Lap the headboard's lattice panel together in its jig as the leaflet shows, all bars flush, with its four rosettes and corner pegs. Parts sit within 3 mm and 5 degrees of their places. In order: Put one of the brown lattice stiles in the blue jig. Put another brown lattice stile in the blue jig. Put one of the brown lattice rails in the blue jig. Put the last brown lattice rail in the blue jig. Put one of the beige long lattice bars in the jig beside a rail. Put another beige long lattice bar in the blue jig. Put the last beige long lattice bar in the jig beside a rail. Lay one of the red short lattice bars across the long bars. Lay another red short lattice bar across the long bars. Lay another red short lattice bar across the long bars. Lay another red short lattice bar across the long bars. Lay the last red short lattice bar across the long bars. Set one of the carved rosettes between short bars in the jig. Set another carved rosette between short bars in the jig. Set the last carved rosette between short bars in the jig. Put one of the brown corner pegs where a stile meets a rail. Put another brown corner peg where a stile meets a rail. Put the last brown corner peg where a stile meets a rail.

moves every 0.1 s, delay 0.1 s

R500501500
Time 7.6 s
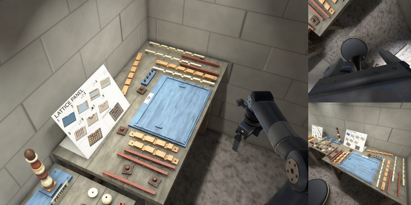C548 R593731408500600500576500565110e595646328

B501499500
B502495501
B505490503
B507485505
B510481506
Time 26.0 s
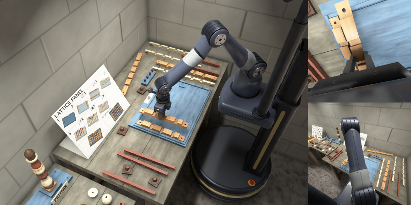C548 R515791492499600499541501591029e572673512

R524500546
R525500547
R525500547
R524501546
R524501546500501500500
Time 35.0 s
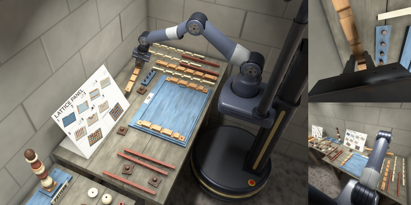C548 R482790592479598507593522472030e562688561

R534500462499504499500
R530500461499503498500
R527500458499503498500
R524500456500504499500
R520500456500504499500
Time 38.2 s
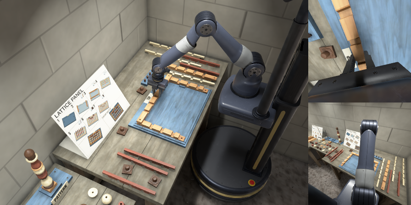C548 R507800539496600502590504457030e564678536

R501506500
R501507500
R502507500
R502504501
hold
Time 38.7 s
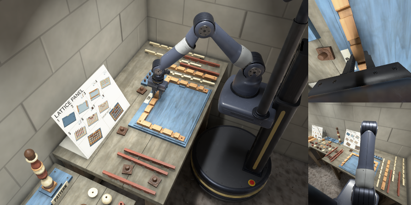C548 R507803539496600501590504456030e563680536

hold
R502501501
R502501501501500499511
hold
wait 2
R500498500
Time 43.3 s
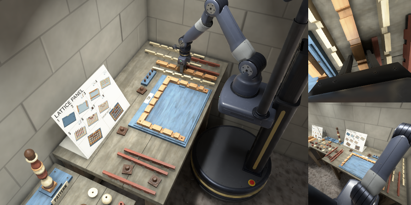C548 R552807607500600500544500590041e584677578

R501501499500500500464
hold
hold
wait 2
R501491496500498500500
R501480489500495500500
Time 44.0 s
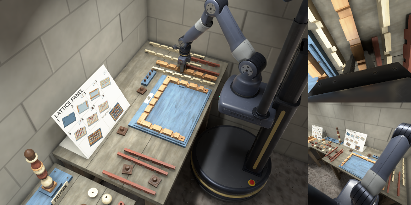C548 R552807607500600500544500590029e583677578

R502467470500487500500
R504461451500479500500
R505464438500474500500
R506473433500471500500
R506486433499470499500
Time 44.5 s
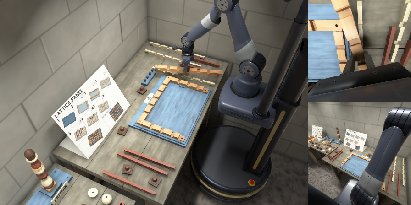C548 R553789584499600501510499599029e591662561

R505496433499471499500
R505501432499471500500
R505501433499471500500
R505501432499470500500
R505501433499470500500
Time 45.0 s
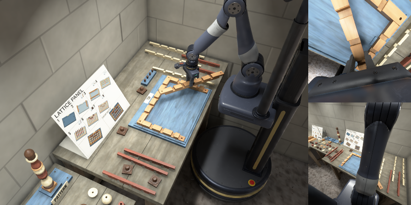C548 R556787547500600501456499590029e595655541

R506501432499470500500
R505502434499471500500
R504511437499472500500
R504519443499475499500
R503521462500484499500
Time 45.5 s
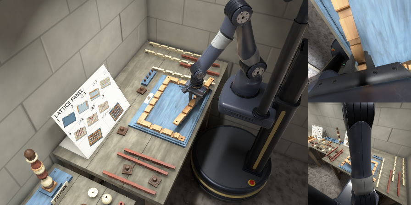C548 R559790511500600500416499554029e595655523

R501518481499492500500
R500510495
hold
hold
R501501500
hold
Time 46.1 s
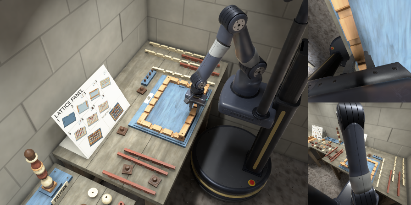C548 R559796503500600499410500544029e589660515

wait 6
R500501502
hold
hold
hold
R501505501
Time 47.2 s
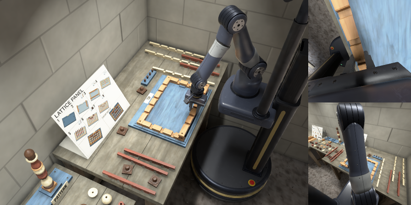C548 R559796504500600500410500544029e588660515

R501510502
R501510501
R501508501
R500507501
R500506501
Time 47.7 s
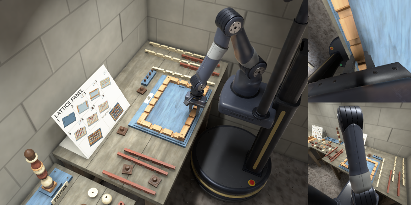C548 R560800504500600500410500544029e584663514

R501505500
R501507501
R500508501500500500500
R501507501
R501507501
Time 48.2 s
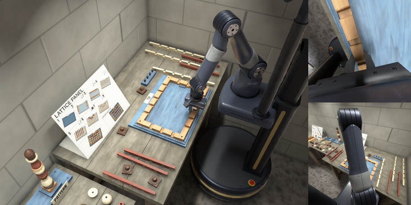C548 R559803504500600500410500544030e582665513

hold
hold
R501501501
R501501501500500500511
hold
hold
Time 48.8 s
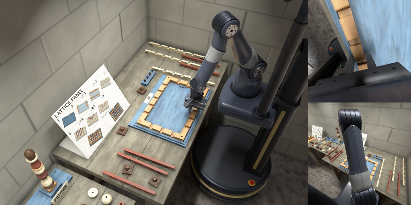C548 R560804504500600500410500544041e582665513

hold
R500499501
R500494501
R500489501
R500486504500501500500
R500487511501503500500
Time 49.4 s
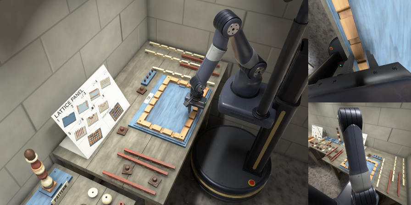C548 R559801504500600500410500544040e584663514

R498492530501508501500
R496498548501514502487
R494501561501517502500
R493501564501518501500
R494501565501518501500
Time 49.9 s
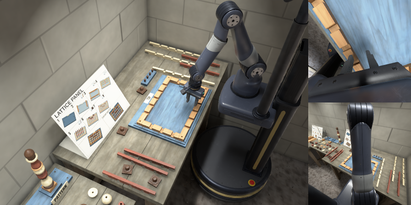C548 R557797523498600501420498560040e586660526

R494501567502519502500
R493501566503519501500
R493501566503519501500
R493501566502519501500
R494501567502519501500
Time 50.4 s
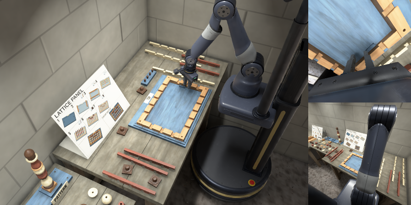C548 R553797559497600504446495584027e586661547

R494501568503519501500
R493501567503519501500
R493501567503519501500
R493501567503519500500
R494501566503518500500
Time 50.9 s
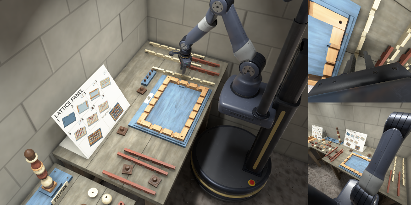C548 R549797595497600508479491597027e586667566

R494501567503518500500
R494501565503519500500
R494500565503519500500
R494500566503519500500
R494502565502518500500
